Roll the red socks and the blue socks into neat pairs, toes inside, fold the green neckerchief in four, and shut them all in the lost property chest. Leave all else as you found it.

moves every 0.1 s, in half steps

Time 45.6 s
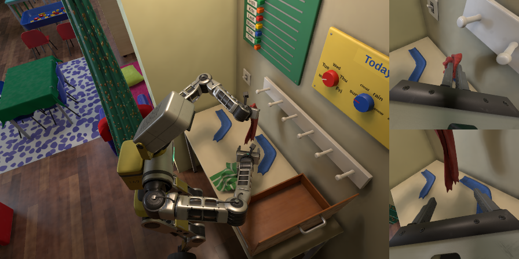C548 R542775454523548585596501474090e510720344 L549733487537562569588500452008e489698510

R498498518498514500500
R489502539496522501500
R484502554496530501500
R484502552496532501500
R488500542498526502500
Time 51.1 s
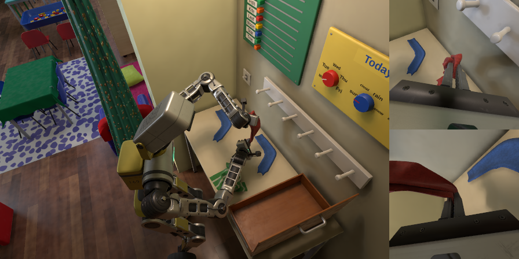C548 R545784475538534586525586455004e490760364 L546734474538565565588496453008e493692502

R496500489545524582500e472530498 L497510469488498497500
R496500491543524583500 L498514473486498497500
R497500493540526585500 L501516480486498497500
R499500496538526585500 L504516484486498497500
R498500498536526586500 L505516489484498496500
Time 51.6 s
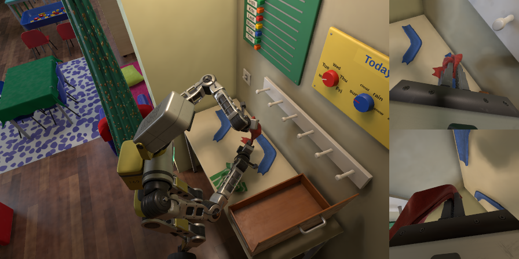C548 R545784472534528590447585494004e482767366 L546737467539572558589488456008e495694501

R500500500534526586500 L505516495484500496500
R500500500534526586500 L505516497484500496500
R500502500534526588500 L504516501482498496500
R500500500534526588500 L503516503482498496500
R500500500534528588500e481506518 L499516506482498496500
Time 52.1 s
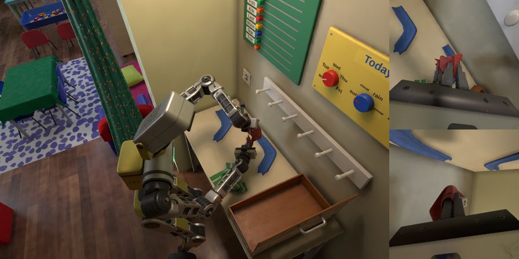C548 R545784472533528590406518529004e475771372 L547742466541578547589478459008e493698505

R500500500534528588500e490502508 L494516509480498496500
R500500500534528588500e497500503 L487518513479498495500
R500500502533526590500e500500502 L478522517477498495500
R500500502533526590500e500500500 L466526523477498495500
R500500500534528588500e500500498 L457532527475498494500
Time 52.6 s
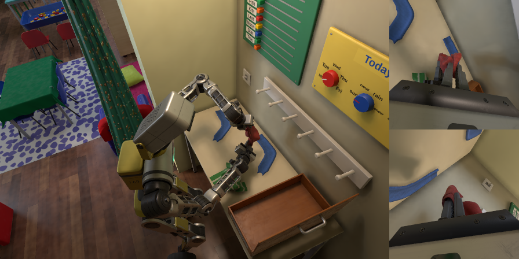C548 R545784472533528590436437543004e474771373 L542747470544584532588467467008e484703517

R500500500534528588500e498500500 L448542529473498494500
R500500500535528588500e498500502 L444554530472496496500
R500500500535528590500e500500500 L449566527474496496500
R500500498533526590500e502500498 L456572521477498495500
R500500498534526588500e500500500 L470572514480498496500
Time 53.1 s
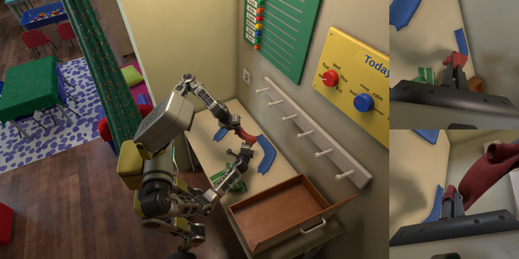C548 R545784472533528590514404524004e474771373 L529762477548587512587455478008e463711531

R500500500534528588500e500500502 L484566507486498497500
R500500502534528588500e500500500 L498554502490500498500
R500500500534526588500e502500500 L506542499
R502500498535526590500e500500500 L513530497498500500500
R502500500534526588500e500500502 L514522493
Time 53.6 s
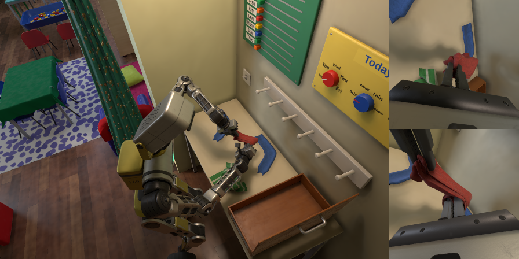C548 R545784472533528590582444487004e474771373 L528776478550587506586452482008e459715532

R500500500528524574500e500500498 L514514493
R500500500522518558500e500500498 L510510494
R500500500514512538500 L505510495
R500500500508506518500 L503510497500500500522
L502504500
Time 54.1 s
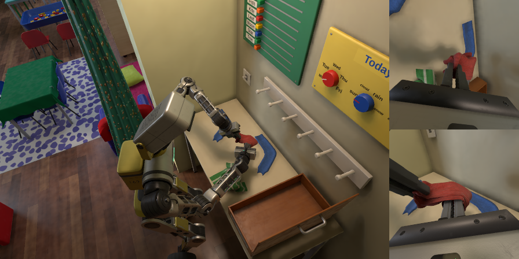C548 R545784472534527590594489468004e473771374 L530779476550587506586452483010e462716531

L502496502498500502540
R500500500 L507490506493504505528
L513490507484510507536
L522494511472518514500
L529498515463524518525
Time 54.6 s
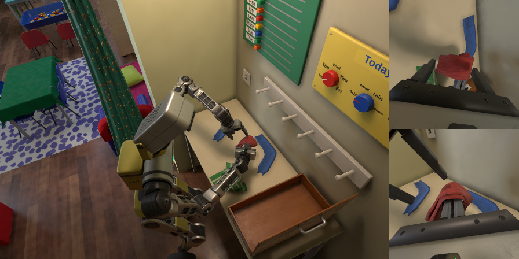C548 R545784472534527590594489468004e473771374 L532778478546589496587454482086e459715533

L536500512460524515500
L534508506464520514500
L530524493475514509500
L527538481487508505500e537510484
L524548477
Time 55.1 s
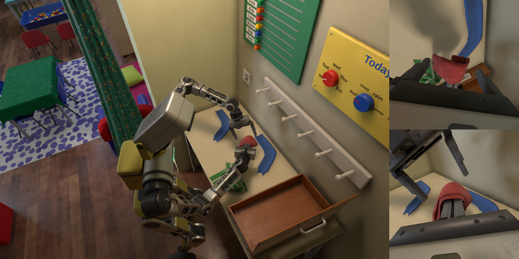C548 R545784472534527590594489468004e473771374 L542782478531587462589460480110e462717531

L522546476
L516538483
L511524488
L503512495
hold
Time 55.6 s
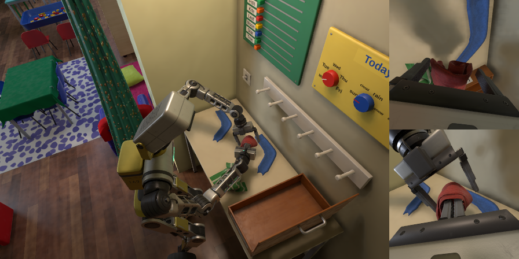C548 R545784472534527590594489468004e473771374 L546791474531587462589460479110e469720528

hold
hold
hold
hold
hold
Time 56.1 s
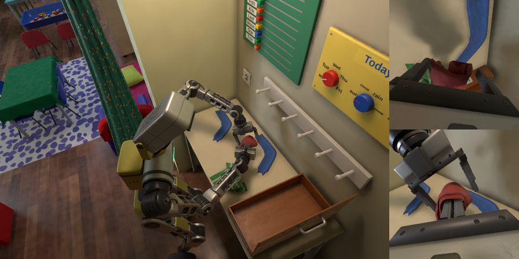C548 R545784472534527590594489468004e473771374 L546791474531587462589460480110e468720528

hold
hold
hold
hold
hold
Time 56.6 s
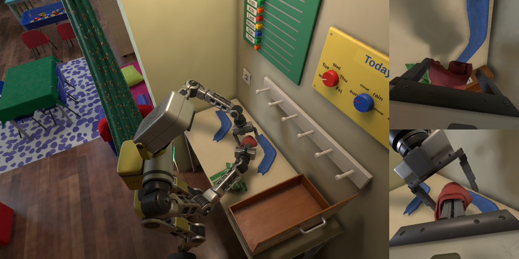C548 R545784472534527590594489468004e473771374 L546791474531587462589460480110e468720528

R500500500500500500504 L500500500500500500495
L502500498
L502500498500500500495
hold
L500500500500500500495
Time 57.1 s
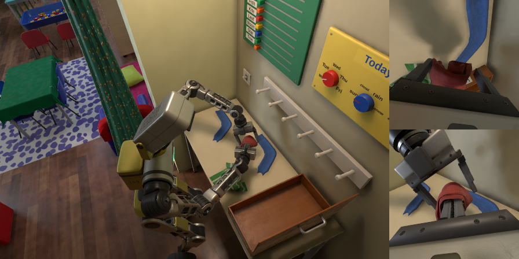C548 R545784472534527590594489468004e473771374 L546791474531587462589460480100e469720527

hold
L500500500500500500495
hold
L500500500500500500495
hold
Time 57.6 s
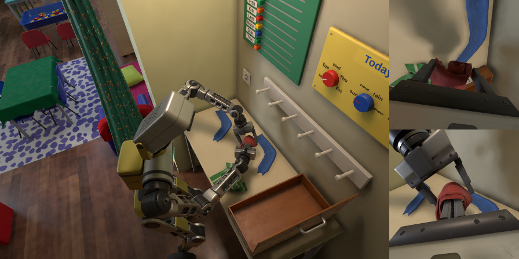C548 R545784472534527590594489468004e473771374 L546791474531587462589460480085e469720527

L500500500500500500495
hold
L500500500500500500495
hold
L500500500500500500495
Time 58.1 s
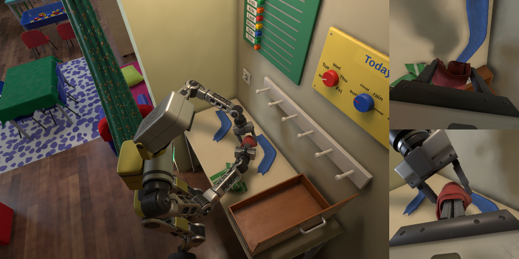C548 R545784472534527590594489468004e473771374 L546791474531587462589460480075e469720527

hold
L500500500500500500495
hold
L500500500500500500495
hold
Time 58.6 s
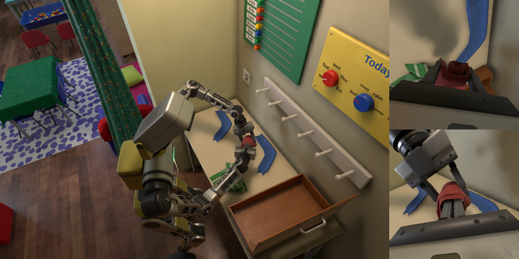C548 R545784472534527590594489468004e473771374 L546791474531587462589460480060e469720527

L500500500500500500495
hold
L500500500500500500495
hold
L500500500500500500495
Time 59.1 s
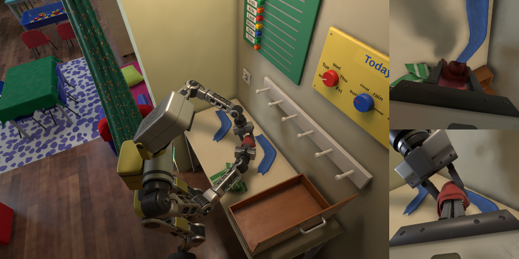C548 R545784472534527590594489468004e473771374 L546791474531587462589460480050e469720527

hold
L500500500500500500495
hold
L498500500500500500495
hold
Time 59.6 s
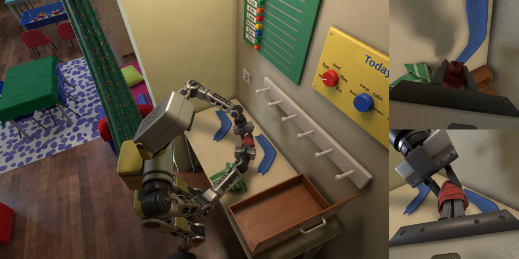C548 R544784472533527590594489468004e473771374 L546791474531587462589459480036e469720527

L498502500500502500495
hold
L498500500500500500495
L498500500
L498500500500500500495
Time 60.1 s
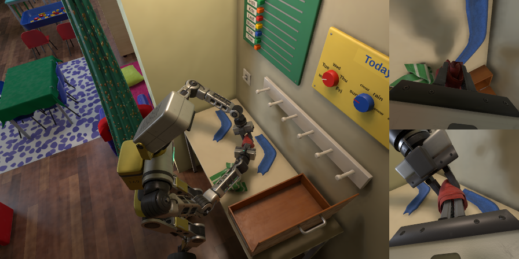C548 R544784472533527590594489468004e473771374 L546791474531587462589459480028e469720528

hold
L498500500500500500495
hold
R502498500500500502504 L498500498500502500495
hold
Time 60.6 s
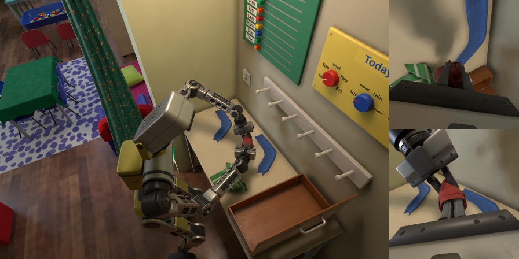C548 R544784472533528590594489469004e473771373 L546791474531587462589459479021e469720527

L498500498500500500495
L500502498
L501502496
L503500495500500500495
L503500495500500500495
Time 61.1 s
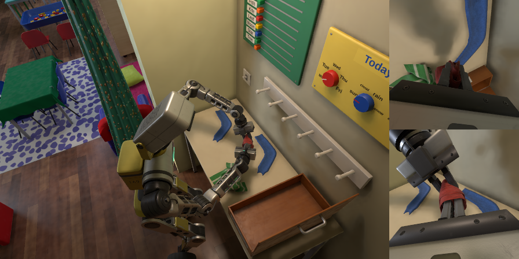C548 R544784472533528590594490469004e473771373 L547791474531587462589460479018e469720527

L503500495
L503500495
L505500495498502500495
R500498502502500500510
R498498502502500500504 L503500495500500500504
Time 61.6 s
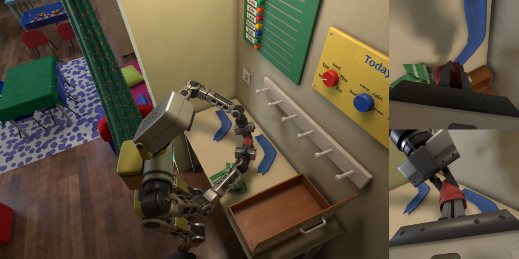C548 R545784472534528590594489468010e473771373 L547791474530587462589460479016e470720527

R493498494
R489494483500500500503 L503498497498500498504
R485490476
R483488467 L504500501500498500500
R484490462 L502500500500498500504
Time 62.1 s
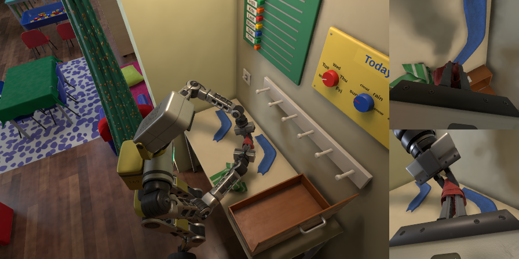C548 R543783468534528590594489468008e470774369 L548791473531587462589459479013e470720527

R485488458 L500500500500500500500
R483486457
R483486457e486514460
R486490464
R492496482
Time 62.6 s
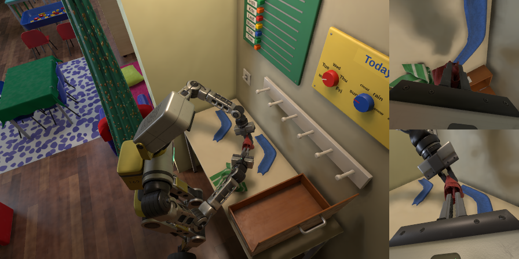C548 R538779455534528590594489468008e466778359 L548791473531587462589460479013e470720527

hold
hold
hold
R505494497496498491500
R510488494493494478503
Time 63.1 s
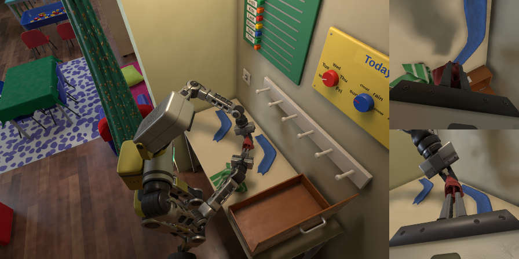C548 R538779455534528590594489468008e467778359 L548791473531587462589459479013e470720527

R519478488485490460500 L500498498
R529468482476488441503 L499498494
R536458475470484425500 L499496485502502498500
R539452472466482416503 L499494477
R542448470463482412500e559458448 L499492467503502497500
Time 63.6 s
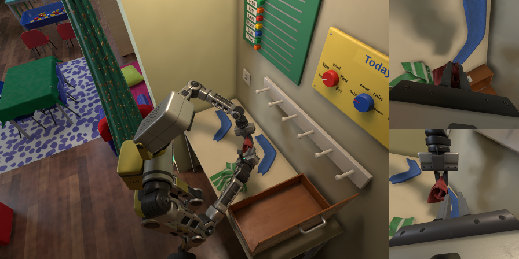C548 R546770450538527588573433489017e477773350 L548790471531587462589459478013e471720526

R540446470461482409503 L499490461503502497500
R539446466459482411500 L498488456503502497500
R537446465458482413504 L498488456503502497500e519492488
R537444463456482412500 L498490456503504497500e519490488
R536442461456484412503 L498490456505504497500
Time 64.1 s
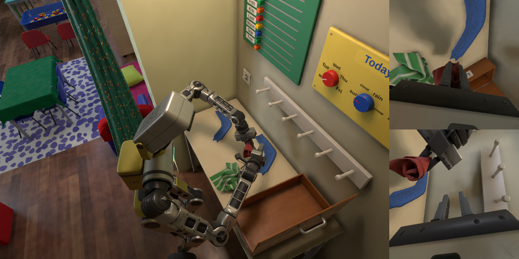C548 R557755441546525585499404529024e491759337 L547787460533587464587457475013e476719523

R534440458454484412500 L497490450505504497500
R532440458452486413503e532428450 L497490440503502495500
R531438456452486413500 L496492425503504495500
R529436453452486415504 L497494413505504495500
R528434449452488415500 L498494401505504495500
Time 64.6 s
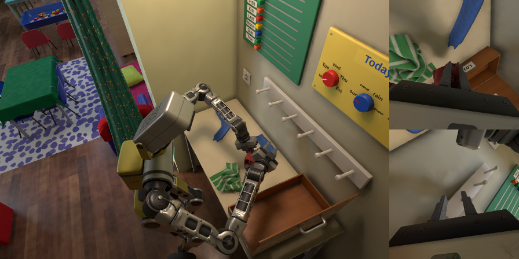C548 R565739429553521582431455556034e499740324 L547785442535588467584455470013e485719516

R526432447450490415503e509420453 L497496397505504495500e554502434
R525432446447492416500e502418453 L495496394506504493500e556500425
R521428443445494416504e496418456 L496494392506504493500e554500416
R520428441445494418500 L496494390505506495500
R516426438445496418503 L498494393505506495500
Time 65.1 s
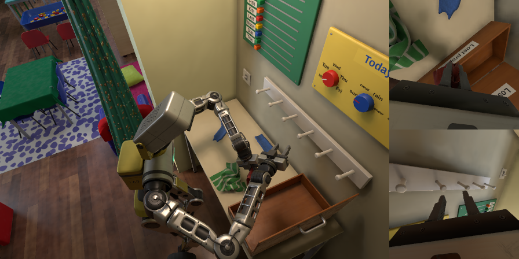C548 R572720414562514577426544551041e498718311 L546784413538587470581453465013e499720495

R512424437444498420500 L496496392506504493500
R509422434442500419504 L498494393506504493500e529502398
R507422434442502421500 L496494392505504495500e522498394
R504426435445504428500 L498496393505504495500e514500394
R500438447456504441500 L496506399506504493500e505506397
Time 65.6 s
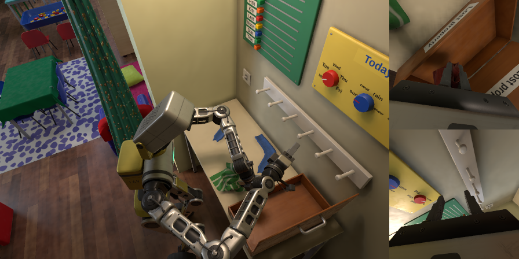C548 R574699397569505572481598511048e490701302 L545783384541587474577451459013e506721468

R499454459467504456500 L498518407503504495500e495516403
R499472475479502473500 L501540422503504497500e488522419
R500486490491500488503 L502560439
R501496496497500495500 L501574459500502498500
L499578475
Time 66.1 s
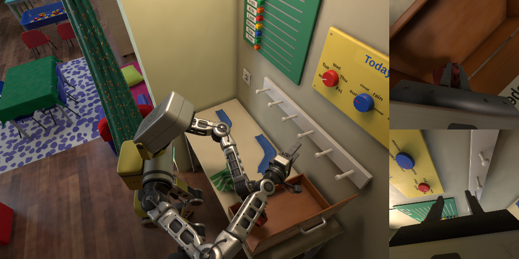C548 R574692391571500570505600494051e486697299 L545794365543587475575450456013e503728446

L494574488
L492564498
L491552504e489522493
L490540506
L493526505
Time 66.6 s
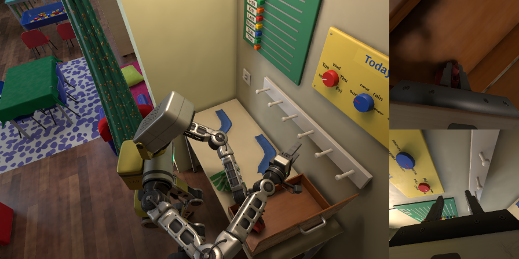C548 R574692391571500570505600494051e487697298 L544809364543587475575450456013e499737442

L495518505
R500500500 Le497514503
hold
L500502500
hold
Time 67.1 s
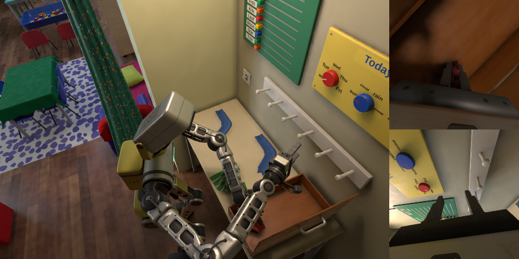C548 R574692390571500570505600494051e486697298 L543812365543587475575450456013e498739443

hold
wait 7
L500500500500500500490
L500500500500500500510
L500498500500500500503
L500496500500500500510
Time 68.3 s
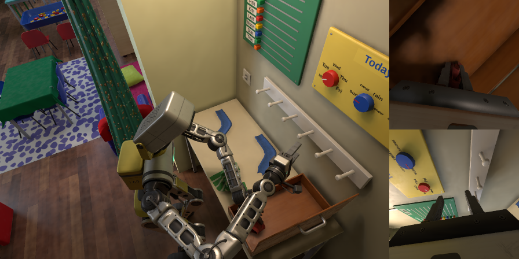C548 R574692391571500570505600494051e486697298 L543812365543587475575450456016e498739443

L502494500
L502494502500500500524
L501492506
L502490511
L505486515
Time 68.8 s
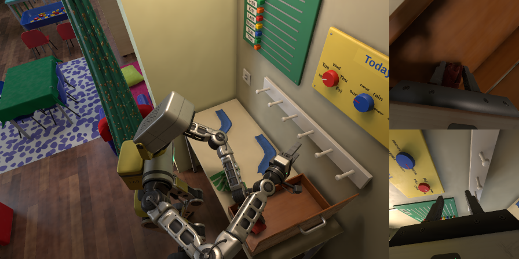C548 R574692391571500570505600494051e486697298 L543811366543587475575450457040e499738445

L506478520
L501462523
L496444520e519464533
L491422514e520454531
L487408513e520448531
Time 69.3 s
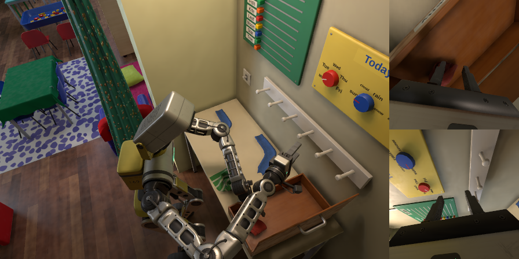C548 R574692391571500570505600495051e487697298 L543798371543586474575450456040e503731453

L484404517e517446533
L482410525
L478424542
L474442562
L469460581502500500500e499470584
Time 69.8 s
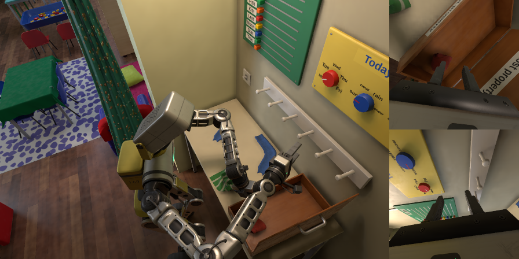C548 R574692390571500570505600495051e486697298 L537776381543586474575450456040e507720466

L468476597504502501500e491476592
L469488610506504501500e482480605
L474500617508506502500e473482611
L478510626512510501500e461490608
L482516633514512501503e450486612
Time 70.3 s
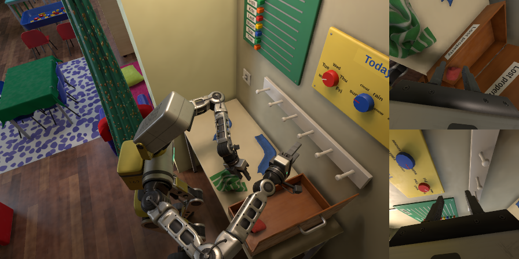C548 R574692391571500570505600495051e487697298 L529773410542588477572452450040e501714493

L483522638516514502500
L483522638516514502500
L484518636516514502500e417488596
L484522636518512502500e413486587
L486520636518512502500e404490579
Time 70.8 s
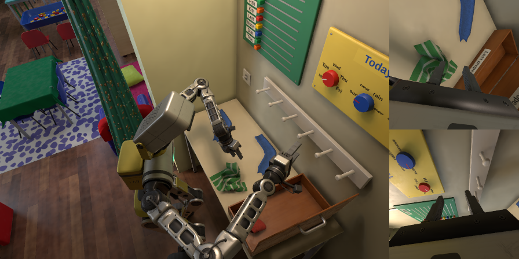C548 R574692391571500570505600495051e486697298 L525777443539591484566460436043e480711521

L485522638516514504500e396496571
L485518638516514502503
L485518638516514502500
L484520636516514502500
L484520636516514502500
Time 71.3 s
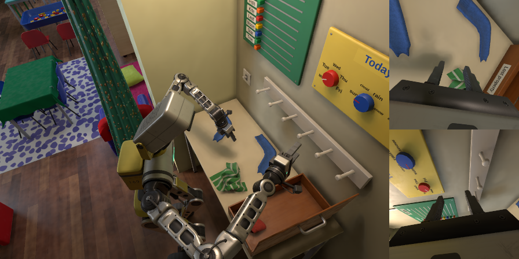C548 R574692391571500570505600495051e486697298 L520783479536593492558471424046e451711535

L483520638518514500500
L485518638518514500500
L486518636516514502503
L486518636516514502500
L486518636516514500500
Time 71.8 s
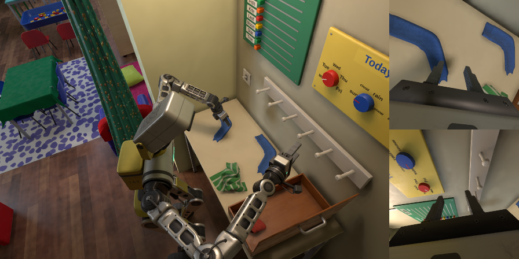C548 R574692391571500570505600494051e486697298 L515788519535594503547485413049e431712537

L486518636516514500500
L486520634516514502500e482504498
L485524628516512502500e495504497
L485532611514510501500e507502497
L485542593510508500500e516502500
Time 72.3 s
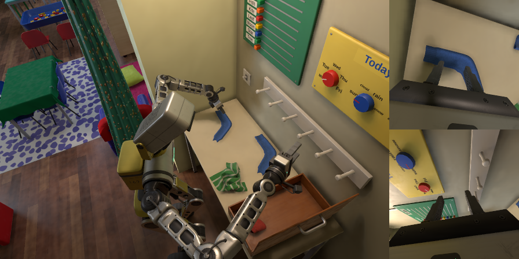C548 R574692391571500570505600494051e486697299 L511795554535593511537497407049e427712537

L487550569
L487550546504502501500
L492538527
L495524515
L498510508
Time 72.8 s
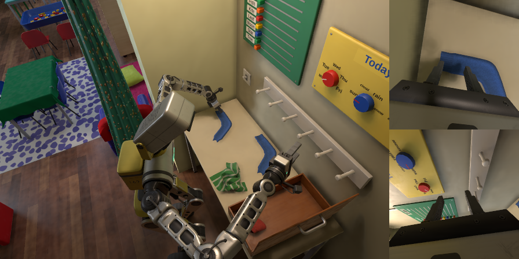C548 R574692391571500570505600494051e486697298 L508805565535593513535500406049e433713537

hold
hold
hold
hold
L500512500
L500524500
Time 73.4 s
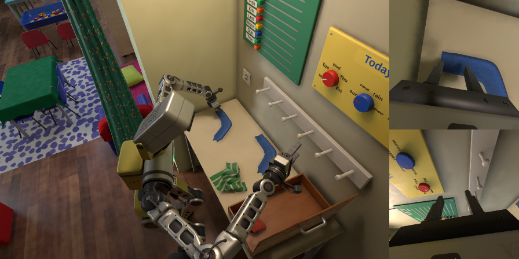C548 R574692390571500570505600495051e486697298 L508807566535593513535500406049e434714537

L500536498
L500540498
L500536500
L500528502500500500497
L500518500
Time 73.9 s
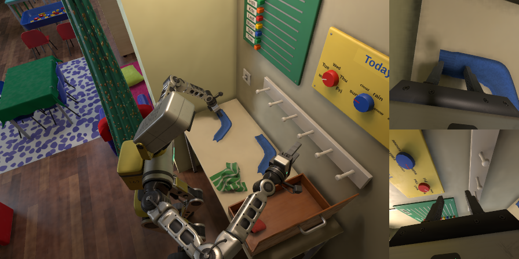C548 R574692391571500570505600494051e486697298 L508815566535593513535500406049e441716537

L500512500
hold
hold
hold
L498504500500500500490
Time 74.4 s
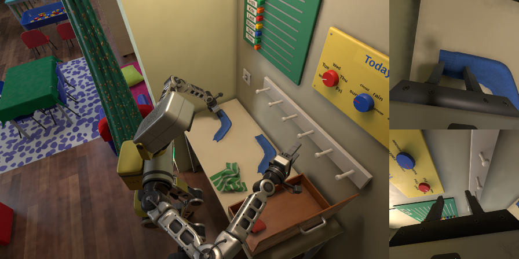C548 R574692390571500570505600495051e486697298 L508817566535593513535500406046e442716537

L498504500500500500490
L498504500500500500495
hold
hold
hold
L498504498500500502490
